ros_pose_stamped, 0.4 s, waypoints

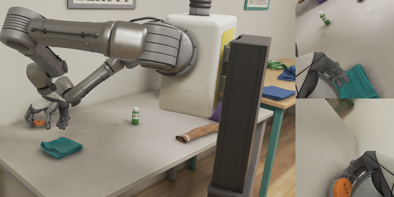R 831 -193 21, 28 -26 -92, 68 73 0, 49, tips 13 19 134, 25 84 135, 6 85 135, -11 79 132. L 593 -9 122, 1 27 -96, 23 94 26, 51, tips 13 -17 134, 25 -85 135, 7 -85 136, -11 -85 131. Base. Camera -190 1013 667, 34 -89 -31, -92 -38 7
right_pose: {position: {x: 0.8313, y: -0.1928, z: 0.0206}, orientation: {x: 0.359, y: 0.912, z: -0.072, w: 0.184}}
right_gripper: {position: 0.0491}
right_thumb: {thumb_x: 0.0134, thumb_y: 0.0192, thumb_z: 0.1340}
right_index: {index_x: 0.0252, index_y: 0.0838, index_z: 0.1353}
right_middle: {middle_x: 0.0063, middle_y: 0.0851, middle_z: 0.1352}
right_ring: {ring_x: -0.0113, ring_y: 0.0790, ring_z: 0.1315}
left_pose: {position: {x: 0.5935, y: -0.0090, z: 0.1223}, orientation: {x: -0.116, y: -0.984, z: -0.136, w: 0.013}}
left_gripper: {position: 0.0513}
left_thumb: {thumb_x: 0.0131, thumb_y: -0.0172, thumb_z: 0.1343}
left_index: {index_x: 0.0252, index_y: -0.0846, index_z: 0.1353}
left_middle: {middle_x: 0.0066, middle_y: -0.0848, middle_z: 0.1356}
left_ring: {ring_x: -0.0114, ring_y: -0.0847, ring_z: 0.1312}
base: {forward: 0.0000, left: 0.0000, turn_left: 0.000}

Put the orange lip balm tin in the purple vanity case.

right_pose: {position: {x: 0.8295, y: -0.1925, z: 0.0281}, orientation: {x: 0.358, y: 0.912, z: -0.073, w: 0.184}}
right_gripper: {position: 0.0343}
right_thumb: {thumb_x: 0.0134, thumb_y: 0.0362, thumb_z: 0.1310}
right_index: {index_x: 0.0242, index_y: 0.0734, index_z: 0.1333}
right_middle: {middle_x: 0.0063, middle_y: 0.0789, middle_z: 0.1340}
right_ring: {ring_x: -0.0113, ring_y: 0.0792, ring_z: 0.1315}
left_pose: {position: {x: 0.5934, y: -0.0102, z: 0.1218}, orientation: {x: -0.116, y: -0.984, z: -0.136, w: 0.013}}
left_thumb: {thumb_x: 0.0134, thumb_y: -0.0177, thumb_z: 0.1344}
left_index: {index_x: 0.0251, index_y: -0.0840, index_z: 0.1353}
left_middle: {middle_x: 0.0066, middle_y: -0.0841, middle_z: 0.1356}
left_ring: {ring_x: -0.0114, ring_y: -0.0848, ring_z: 0.1312}
